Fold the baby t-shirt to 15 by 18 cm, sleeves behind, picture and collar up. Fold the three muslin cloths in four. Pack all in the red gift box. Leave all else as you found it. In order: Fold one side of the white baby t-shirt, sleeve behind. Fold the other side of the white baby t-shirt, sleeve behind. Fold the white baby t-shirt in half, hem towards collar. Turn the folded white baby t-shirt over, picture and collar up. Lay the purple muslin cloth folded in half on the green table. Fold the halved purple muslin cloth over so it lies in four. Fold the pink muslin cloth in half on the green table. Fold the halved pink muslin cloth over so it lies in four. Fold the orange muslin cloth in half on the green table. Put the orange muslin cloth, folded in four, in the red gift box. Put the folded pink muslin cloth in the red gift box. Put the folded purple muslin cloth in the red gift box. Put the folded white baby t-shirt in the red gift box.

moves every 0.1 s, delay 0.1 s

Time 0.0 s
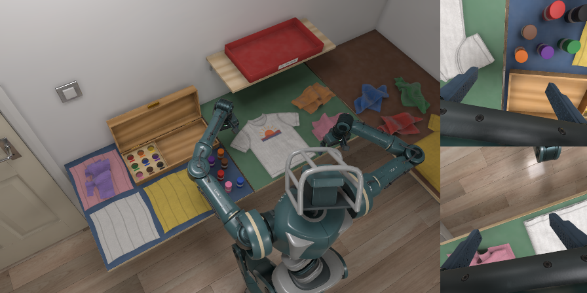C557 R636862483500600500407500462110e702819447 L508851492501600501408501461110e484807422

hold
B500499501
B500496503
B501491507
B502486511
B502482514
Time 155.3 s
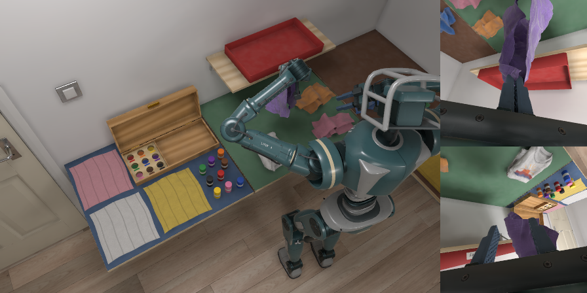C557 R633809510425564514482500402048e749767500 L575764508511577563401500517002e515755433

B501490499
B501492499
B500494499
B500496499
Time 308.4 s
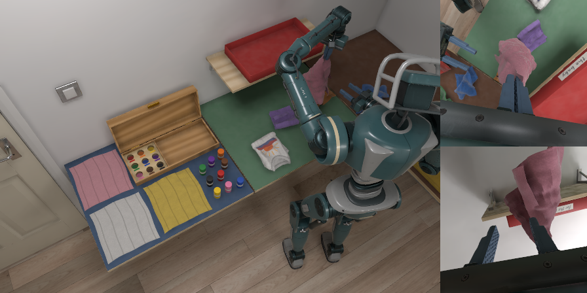C557 R651821543439507579421500439051e739842454 L619779549500600500415500553002e566741498

hold
hold
hold
hold
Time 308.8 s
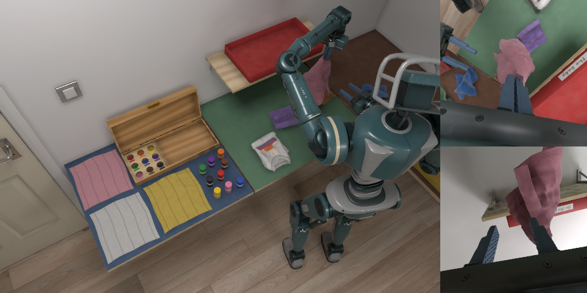C557 R651821543439507579421500439051e739842454 L619779549500600500416500554002e566741498

hold
hold
hold
hold
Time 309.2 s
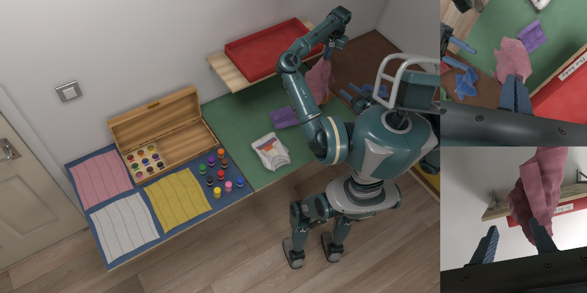C557 R651821543439507579421500439051e739842454 L619779549500600500416500554002e566742498

hold
hold
hold
hold
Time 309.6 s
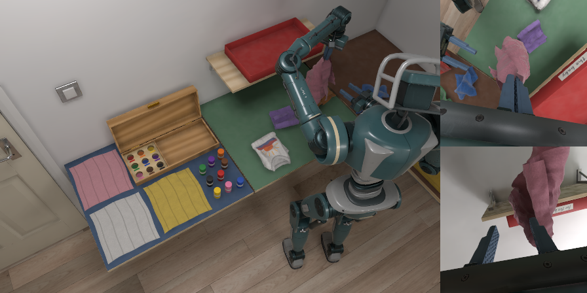C557 R651821543439507579421500439051e739842454 L619779549500600500416500554002e566742498

hold
R496500503500500500495
R491500506500501500500
R487500510
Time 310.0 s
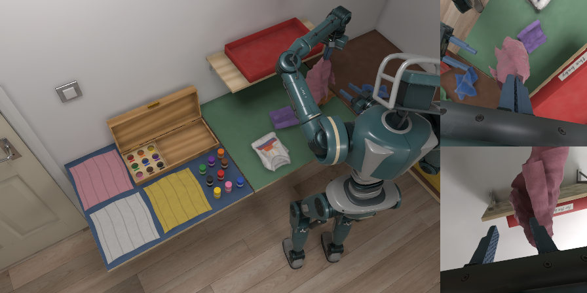C557 R650821543439507579421500438047e738842454 L619779549500600500416500554002e566742498

R486500512500501500500
R486499513500501500500
R486500514
R487500516
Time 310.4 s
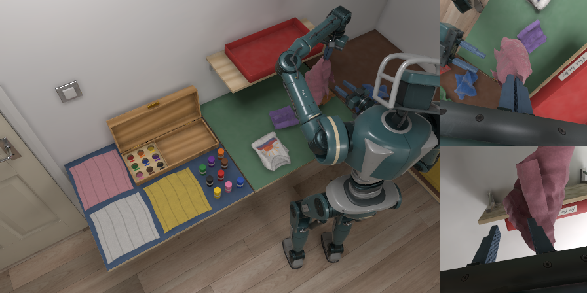C557 R644820548440507580420500440046e731844459 L619779549500600500416500554002e566741498

R488500516
R491500512
R494501508
R497500504
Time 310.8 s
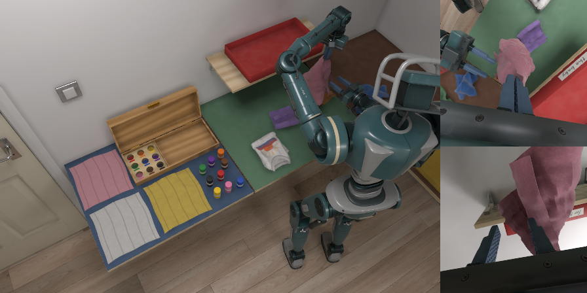C557 R639820555440507580420500440046e726845465 L619779549500600500416500554002e566741498

R499500502
hold
R500500500
hold
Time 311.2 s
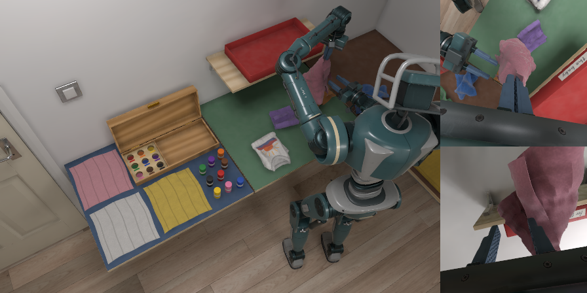C557 R638821556440507580420500440046e725845466 L619779549500600500416500554002e566741498

hold
hold
hold
hold
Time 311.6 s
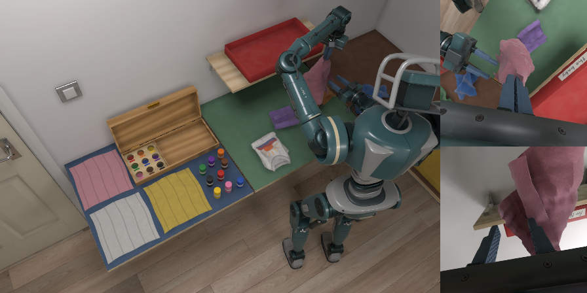C557 R638820556440507580420500440046e725845466 L619779549500600500416500554002e566742498

hold
hold
hold
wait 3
R503500498500500500486
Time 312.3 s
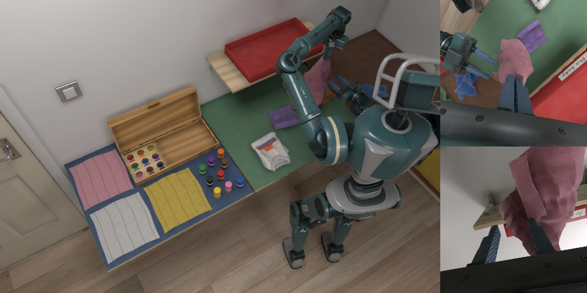C557 R638821556440507580420500440046e725845466 L619779549500600500416500554002e566742498

R506500495
R509500492
R510500490
R511500490
